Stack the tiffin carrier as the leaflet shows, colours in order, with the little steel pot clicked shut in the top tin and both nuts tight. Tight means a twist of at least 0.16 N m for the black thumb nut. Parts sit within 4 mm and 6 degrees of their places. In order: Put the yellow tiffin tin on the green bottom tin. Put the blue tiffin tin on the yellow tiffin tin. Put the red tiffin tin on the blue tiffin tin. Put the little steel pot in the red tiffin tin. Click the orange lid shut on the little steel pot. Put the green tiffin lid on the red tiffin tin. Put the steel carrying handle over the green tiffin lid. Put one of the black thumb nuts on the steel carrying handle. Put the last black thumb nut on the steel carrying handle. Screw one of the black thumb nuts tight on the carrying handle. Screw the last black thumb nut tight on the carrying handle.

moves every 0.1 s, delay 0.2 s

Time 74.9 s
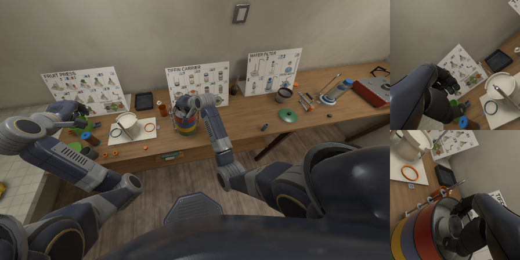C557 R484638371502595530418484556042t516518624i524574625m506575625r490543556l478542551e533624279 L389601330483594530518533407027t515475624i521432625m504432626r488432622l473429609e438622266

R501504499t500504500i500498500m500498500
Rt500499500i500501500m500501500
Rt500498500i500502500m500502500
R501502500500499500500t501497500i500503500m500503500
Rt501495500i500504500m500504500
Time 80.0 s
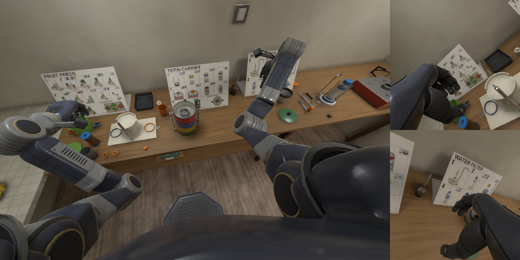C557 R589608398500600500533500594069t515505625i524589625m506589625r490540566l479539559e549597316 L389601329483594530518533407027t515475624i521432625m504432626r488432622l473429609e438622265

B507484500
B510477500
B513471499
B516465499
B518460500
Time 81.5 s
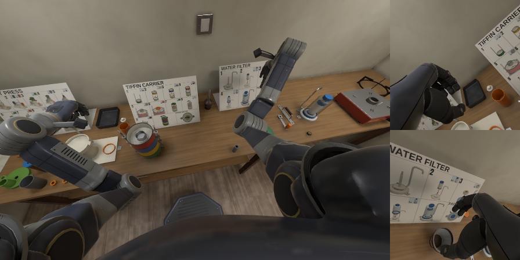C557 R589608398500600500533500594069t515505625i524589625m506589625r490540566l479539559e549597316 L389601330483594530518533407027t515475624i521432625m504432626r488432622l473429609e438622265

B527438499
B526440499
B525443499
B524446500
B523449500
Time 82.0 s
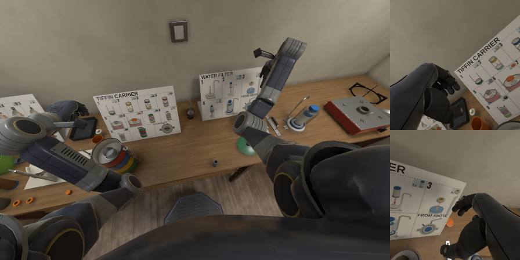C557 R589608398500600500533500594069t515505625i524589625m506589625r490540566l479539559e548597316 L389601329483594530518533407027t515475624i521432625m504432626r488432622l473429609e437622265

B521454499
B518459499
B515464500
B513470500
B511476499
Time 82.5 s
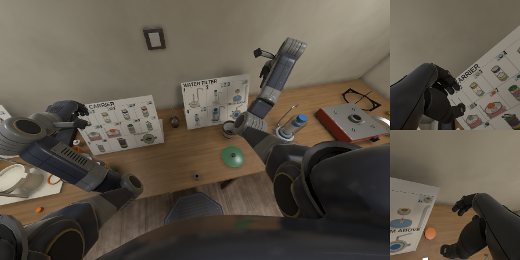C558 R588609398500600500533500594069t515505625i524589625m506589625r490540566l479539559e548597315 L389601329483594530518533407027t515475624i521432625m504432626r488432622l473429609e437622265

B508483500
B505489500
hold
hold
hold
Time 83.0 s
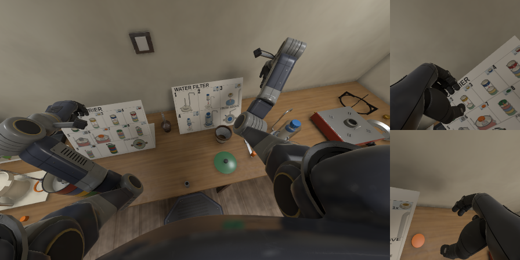C558 R588609398500600500533500594069t515505625i524589625m506589625r490540566l479539559e548597315 L388601329483594530518533407027t515475624i521432625m504432626r488432622l473429609e437622265

hold
hold
hold
R501507499
R500515498
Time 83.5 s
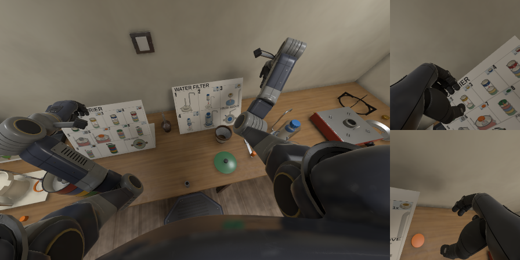C557 R589608398500600500533500594069t515505625i524589625m506589625r490540566l479539559e549597316 L389601330483594530518533407027t515475624i521432625m504432626r488432622l473429609e438622266

R499526498
R500535499
R501542500
R501545500
R500547499
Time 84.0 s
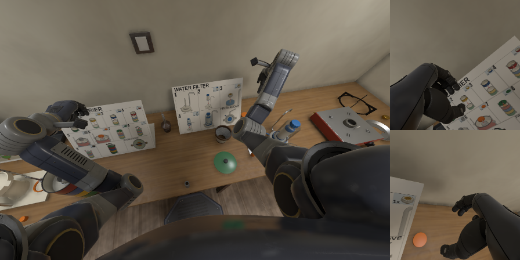C557 R589620398500600500533500594069t515505625i524589625m506589625r490540566l479539559e548602312 L389601330483594530518533407027t515475624i521432625m504432626r488432622l473429609e438622266

R501547499
R501546499
R501545500500501500500
R501543499
R500538499
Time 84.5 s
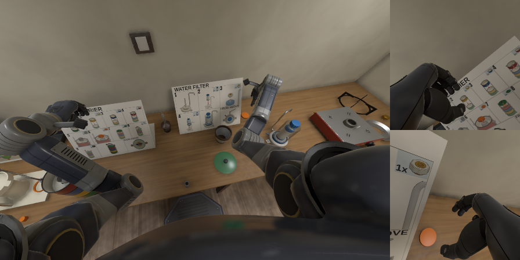C557 R589646398500600500533500594069t515505625i524589625m506589625r490540566l479539559e549610305 L389601330483594530518533407027t515475624i521432625m504432626r488432622l473429609e438622265

R500531499
R500524499
R500517499
R500510499
R500503499
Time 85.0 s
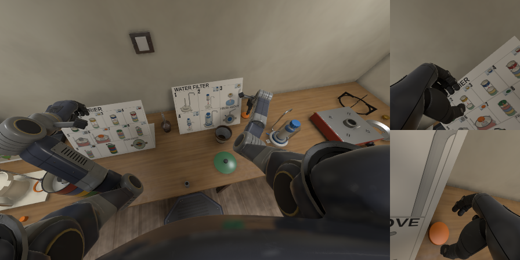C557 R590666399500600500534501594069t515505625i524589625m506589625r490540566l479539559e550612303 L389601330483594530518533407027t515475624i521432625m504432626r488432622l473429609e438622265

R499500499
hold
hold
R500505498
R500511498
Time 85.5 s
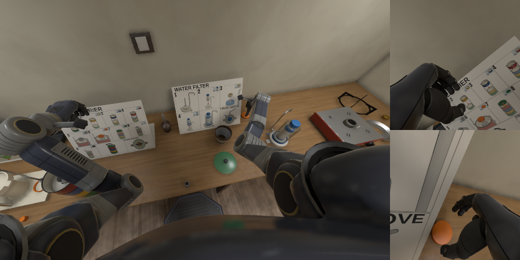C557 R590669399500600500534500594069t515505625i524589625m506589625r490540566l479539559e551612303 L389601330483594530518533407027t515475624i521432625m504432626r488432622l473429609e438622265

R500516498
R499517499
R499516499
R500513499
R500509498
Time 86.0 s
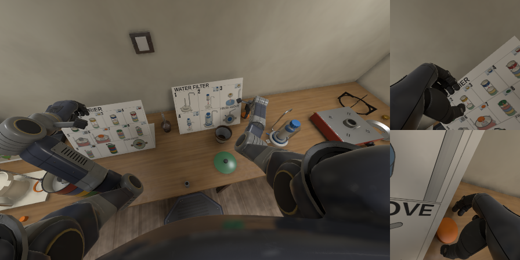C557 R589676398500600500534500594069t515505625i524589625m506589625r490540566l479539559e552612303 L389601330483594530518533407027t515475624i521432625m504432626r488432622l473429609e438622265

R500506498t500504500i500495500m500496500
Rt500512500i500487500m500488500
Ri500487500
Rt500512500i500488500m500488500
R500505499t500511500i500495500m500495500
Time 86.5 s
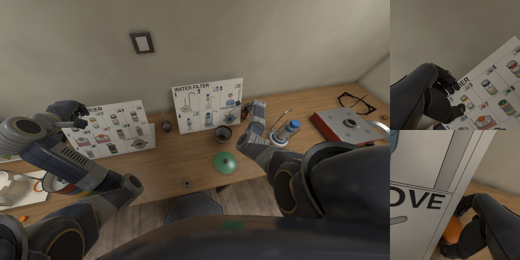C557 R590680399500600501534499594063t515507624i524583625m506585625r490540566l479539559e553611304 L389601330483594530518533407027t515475624i521432625m504432626r488432622l473429609e438622266

Rt501499500i500501500m500495500
Rt501503500i500499500m501500500
Rt501509499i499497499m500498499r500501498l500500498
Rt501514499i499495499m500498499r500500497
Rr500500497l501500497
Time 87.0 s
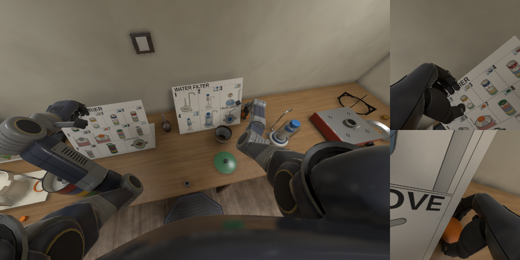C557 R590680399500600500534500594051t514509625i524574625m507575625r490540565l479539559e553610305 L389601330483594530518533407027t515475624i521432625m504432626r488432622l473429609e438622266

R500504497t501514499i500495500m500495500r500500497
Rr500500497l501501498
R499503497i500494499r500500497l500500498
R499496497
R499487496t501511499i499495499r500501497l500500498
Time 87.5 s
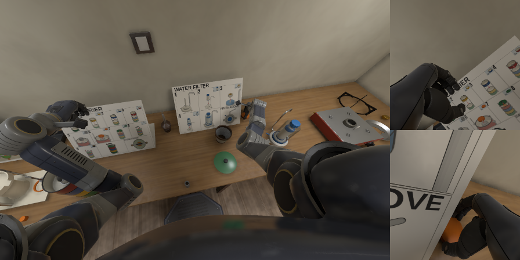C557 R590680399500600500534500594049t514510624i524573625m507575625r490540561l479540555e553611304 L389601330483594530518533407027t515475624i521432625m504432626r488432622l473429609e438622266

R501476494l500501498
R502469488500498500500r500501497l500501498
R504468476500495500500r500501498l500501498
R505470466500492500500e492515479
R501472461500490500500t501510500r500501499l500501499
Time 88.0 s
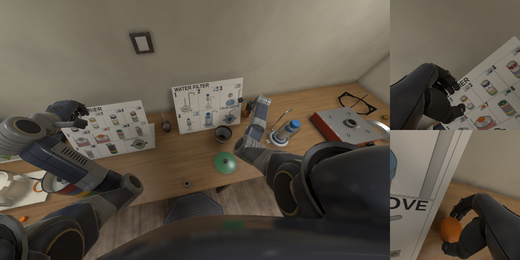C557 R590669395500600500532500595049t515511624i524574625m507575626r490541557l478540552e550614300 L389601329483594530518533407027t515475624i521432625m504432626r488432622l473429609e438622265

R494473461500489500500r500501499
R479476469499488500500
R464480479499488501500
R456483487499489501500
R452485492499489500500
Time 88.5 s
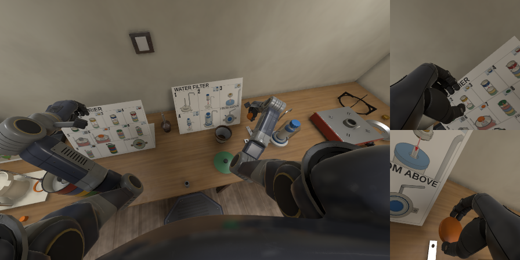C557 R585655377501600501513499599049t515510625i524574625m507575626r490542556l478541551e546622287 L389601330483594530518533407027t515475624i521432625m504432626r488432622l473429609e437622266

R450486494499490500500
R450486494499490501500
R451485494500490501500
R452485494500490501500
R452486494500490500500
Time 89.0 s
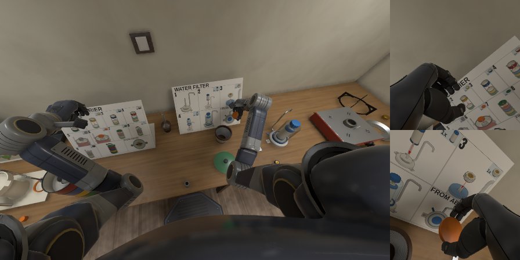C557 R558646373501600500493500600049t515510625i524574625m507575626r490542556l478541551e542625279 L389601330483594530518533407027t515475624i521432625m504432626r488432622l473429609e438622266

R451486494500490500500
R451486493499490501500
R452485494500490501500
R452485494500490500500
R452485494500490500500
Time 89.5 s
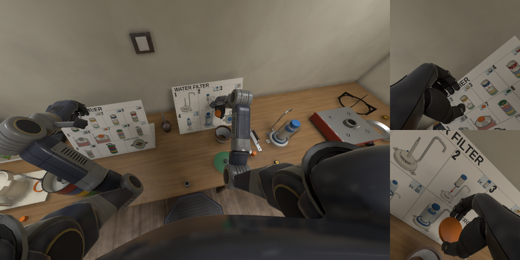C557 R530639370500600500474500597049t515510625i524574625m507575626r490542556l478541551e539625278 L389601330483594530518533407027t515475624i521432625m504432626r488432622l473429609e438622266

R452485494500490501500
R452486494500490501500
R452486494500490500500
R452485494500491500500
R452485493500490501500e481489511
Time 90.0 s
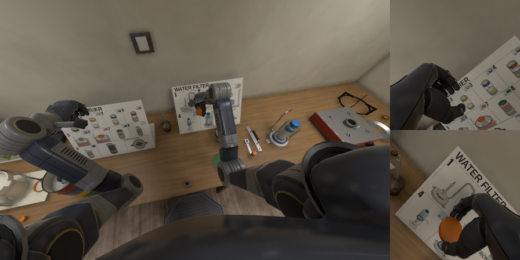C557 R503631367500600500456500590049t515510625i524574625m507575626r490542556l478541551e533623282 L389601330483594530518533407027t515475624i521432625m504432626r488432622l473429609e438622266

R452485493500490501500t500510499i500496500m499495498r499501500
R452485494500490500500
R453485494500490500500
R453485494500490501500
R453486493500490501500
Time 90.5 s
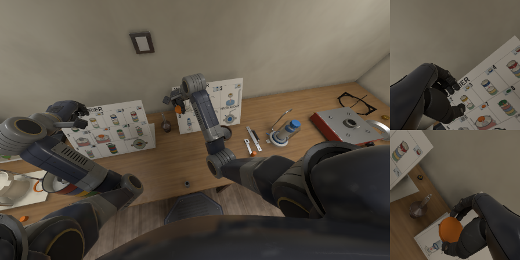C557 R476623364501600500439501579049t515511624i524574626m506575625r490543556l478541551e524617289 L389601330483594530518533407027t515475624i521432625m504432626r488432622l473429609e438622266

R452485493500491500500
R453485494500491500500
R456486494501491501500
R459487494501491501500
R467489495500493501500
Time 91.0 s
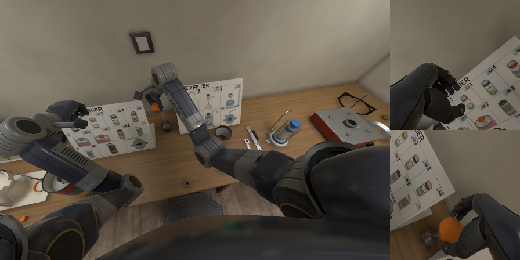C557 R446614361501600500425501566049t515511624i524574626m506575625r490543556l478541551e510604296 L389601330483594530518533407027t515475624i521432625m504432626r488432622l473429609e438622265

R474491496500495501500
R483493497500496501500
R490495498
R496498499500499501500
hold
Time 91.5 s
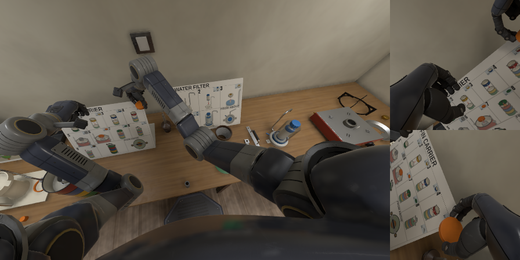C557 R433610359500600499419501558049t515511624i524574626m506575625r490543556l478541551e504596299 L389601330483594530518533407027t515475624i521432625m504432626r488432622l473429609e438622265

hold
hold
hold
R503499499
hold
hold
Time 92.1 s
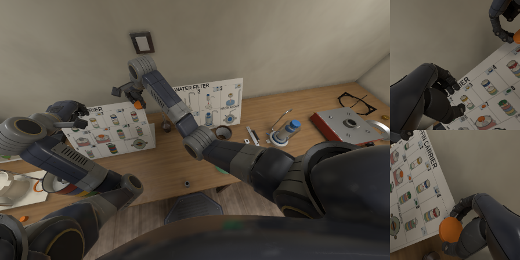C557 R432610359500600499418500558049t515511624i524574626m506575625r490543556l478541551e503596299 L389601330484594530518533407027t515475624i521432625m504432626r488432622l473429609e438622265

hold
B499502500
B495507500
R501499499 B489515500
Rt499510499i499495499m501495499 B484523500
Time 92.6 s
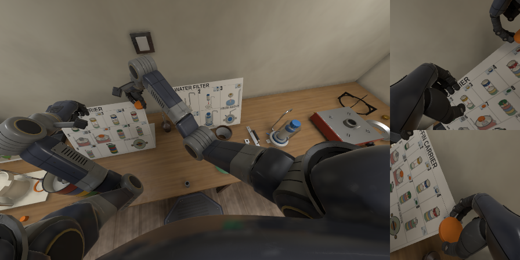C557 R432610359500600499418500558049t515511624i524574626m506575625r490543556l478541551e503596299 L389601329483594530518533407027t515475624i521432625m504432626r488432622l473429609e438622265

R498498495501500499500 B479530500
B474536501
B470541501
B467546500
B465550500
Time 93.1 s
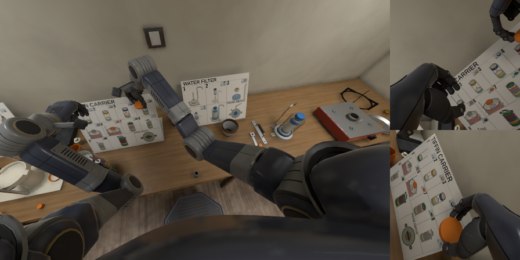C557 R432610359500600500418500558049t513510624i524573625m507575625r490543556l478541551e503596298 L389601329483594530518533407027t515475624i521432625m504432626r488432622l473429609e438622265

B463552500
B462554501
Rt502510500 B461555501
B462554500
B463552500
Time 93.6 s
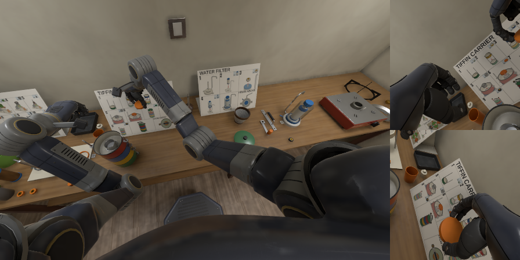C557 R432610359500600500418500558049t513510624i524573625m507575625r490543556l478541551e506596302 L389601329483594530518533407027t515475624i521432625m504432626r488432622l473429609e441622268

B465549501
B468545501
B472540500
B476535500
B480528500
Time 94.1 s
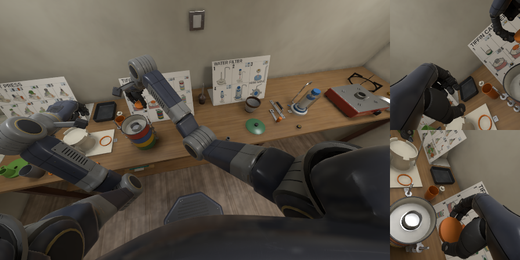C557 R433610360501600500418500558049t514510625i524573625m507575625r490543556l478541551e504596300 L389601330484594530518533407027t515475624i521432625m504432626r488432622l473429609e439622266

B485521500
B490514500
hold
hold
hold
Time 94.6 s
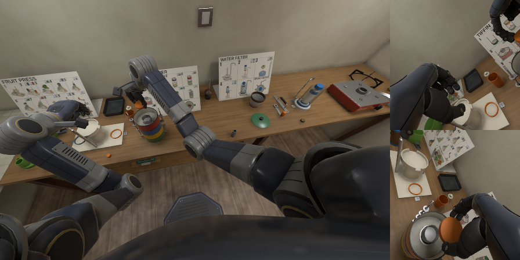C557 R433610360501600500418500558049t514510625i524573625m507575625r490543556l478541551e505596300 L390601330484594530518533407027t515475624i521432625m504432626r488432622l473429609e439622267

hold
hold
hold
hold
hold
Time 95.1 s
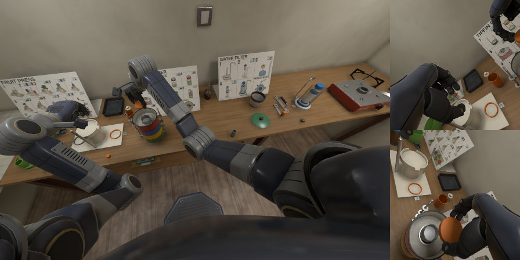C557 R432610359500600500418500558049t514510625i524573625m507575625r490543556l478541551e503596299 L389601329483594530518533407027t515475624i521432625m504432626r488432622l473429609e438622265

hold
R499507500501500501500
R496516499502500502500 L501499499
R496525498
R499531498
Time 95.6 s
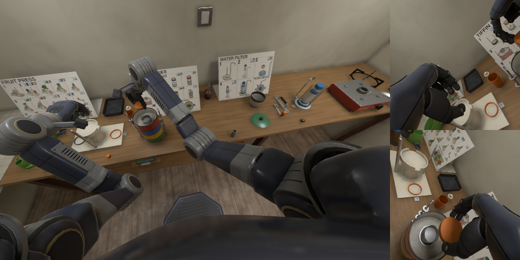C557 R432613360499600501418499558049t514510625i524573625m507575625r490543556l478541551e503596298 L389601330483594530518533407027t515475624i521432625m504432626r488432622l473429609e438622265

R501534499
R502533500
R502527499
R502521499
R501514499
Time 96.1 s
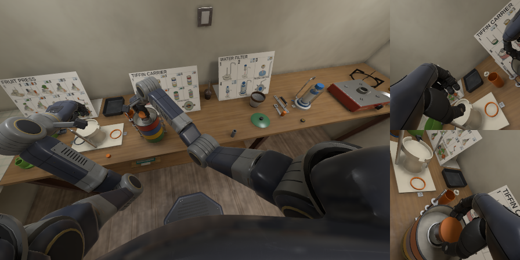C557 R431630360499600501418498558049t514510625i524573625m507575625r490543556l478541551e507603295 L389601330484594530518533407027t515475624i521432625m504432626r488432622l473429609e438622265

R501510499
R501507499
R502506499
hold
hold
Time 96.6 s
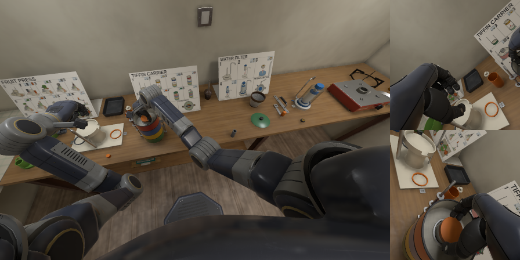C557 R431637360499600501418498558049t514510625i524573625m507575625r490543556l478541551e508605294 L389601330484594530518533407027t515475624i521432625m504432626r488432622l473429609e438622266

R501504499t502514499i500494499m499494498
R501508499t502525496i499489497m499488496r500499501l501500501
R502510499t503537492i498483496m499484495
R502512499500500500500t503537491
R502512499t503538491m500484495r500501499
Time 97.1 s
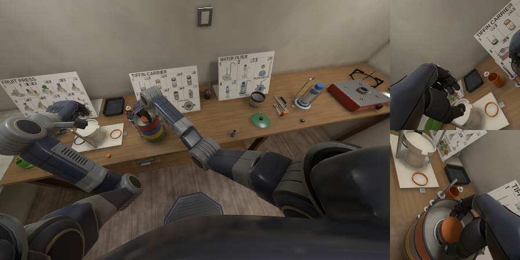C557 R430638360498600502418497558047t515511624i524572625m506574624r490542557l478541552e508606294 L389601330483594530518533407027t515475624i521432625m504432626r488432622l473429609e438622266

Rt503537491l500500499
R502505499
R502499499
R502499499
hold
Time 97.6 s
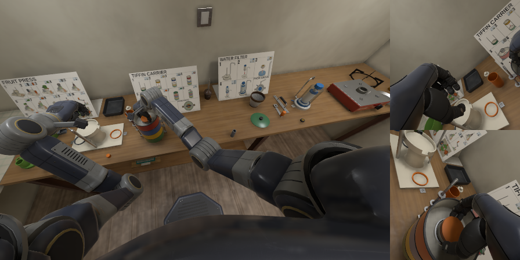C557 R430638360499600502418498558047t515512624i524572625m506574624r490543556l478541551e508605294 L389601330484594530518533407027t515475624i521432625m504432626r488432622l473429609e438622266

hold
hold
hold
Rt502528495i499487497m499487496
R501500500500501500500t500509499i500496499m500495499
Rt500499500i500501500m500501500
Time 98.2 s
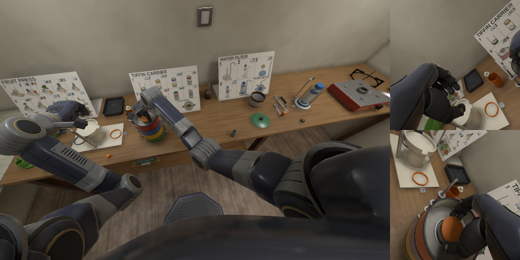C557 R431638360499600502418498558047t515512624i524572625m506575624r490543556l478541551e509606293 L389601330483594530518533407027t515475624i521432625m504432626r488432622l473429609e438622266

R501500499500499500500t500498500i499502500m501502500
Rt500498500i499503500m500503500
Rt500497500i500504500m500504500
Rt500492500i500513500m500511501r500498503l500500503
Rt500496500m500509501r500497504l500499503
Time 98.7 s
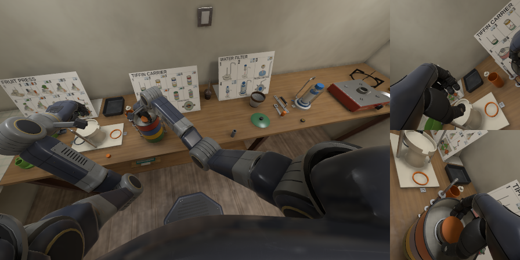C557 R431639360499600502418498557054t515508624i524576625m506578624r490543556l478541551e509606293 L389601330484594530518533407027t515475624i521432625m504432626r488432622l473429609e438622265

Rt500499500r500498506l501498506
Rt500502500m500503500l501499503
Rm500503500l500500503
R500498500m500504500r500500502l500500502
Rr500500502
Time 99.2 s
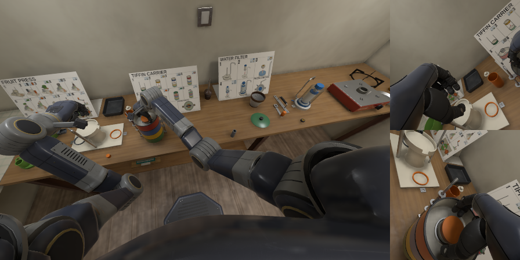C557 R431639360499600502418498558067t515505624i524588625m506586625r490540562l478540556e509606293 L389601330483594530518533407027t515475624i521432625m504432626r488432622l473429609e438622266

Rr500500502
Rm500504500r500500502l501500501
hold
R501494499
R501487499l500499501
R501477499m500503499
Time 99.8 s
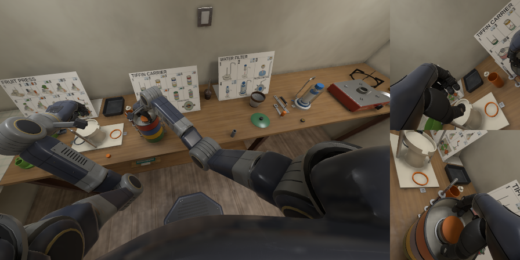C557 R431638360499600502418498558067t515505624i524588625m506587625r490540566l479540559e508605293 L389601330483594530518533407027t515475624i521432625m504432626r488432622l473429609e438622266

R503466499500501500500m500501500
R512463500501502500500t500509500i500491500m500491500
R525467502501503500500t500512500i500488500m500488500
R537474504501504499500t500512500i500488500m500488500
R545481506501505498500t500503500i500495500m500495500 L502499499
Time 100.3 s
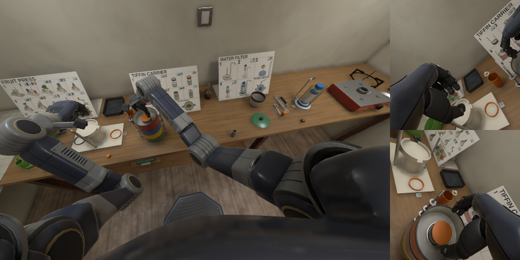C557 R434623360498600503419497559059t515510624i524583625m506585625r490540566l479539560e509604295 L389601330484594530518533407027t515475624i521432625m504432626r488432622l473429609e438622266

R550486507501505498500t500502500i500497500m500495500
R551488507501505498500t500502500m500496500
R551490506501506498500t500499500i500499500m500499500
R551493506502506498500t501508499i499495499m500497499r500500499l500501499
R552497507502506498500t500502500i500499500m500499500r500500501l501500500
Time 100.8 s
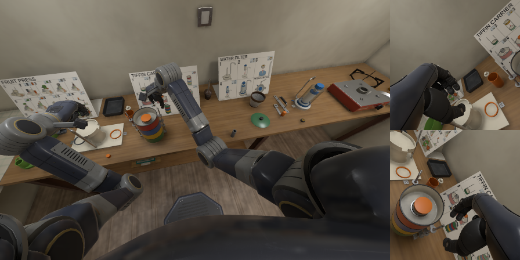C557 R456614363501600506425497566042t515518624i524574625m506575625r490540566l479539560e515608296 L389601329484594530518533407027t515475624i521432625m504432626r488432622l473429609e438622265

R552501507501506498500t500508499i500497500m500496500r500500499l501500499
R551505507501506498500t500499500i500502500m500500501r500500501l501500500
R551508506502506498500t500498500i500502500
R550512506502506498500l500500501e515511490
R549515506501506498500m500501500
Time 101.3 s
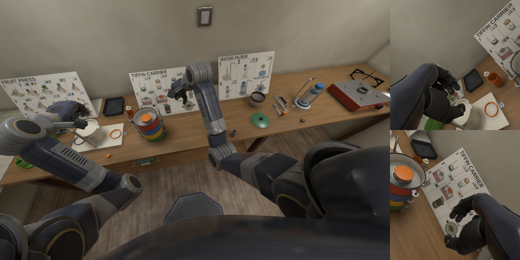C557 R487613368505599509434497575034t515523624i524572625m506572625r490540566l479539559e528616293 L389601329484594530518533407027t515475624i521432625m504432626r488432622l473429609e438622265

R548516506501506498500
R548516506502506499500
R548517507502506499500
R547517506502506498500
R547517506502506498500
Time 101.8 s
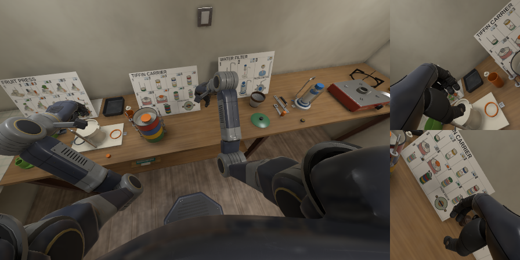C557 R512621371508599511442496581038t515520624i524573625m506573626r490540567l479539560e535620288 L389601329484594530518533407027t515475624i521432625m504432626r488432622l473429609e438622265

R548516506502505498500
R548516506502505498500
R547517506502506499500
R547517506502506499500
R548517506502506498500
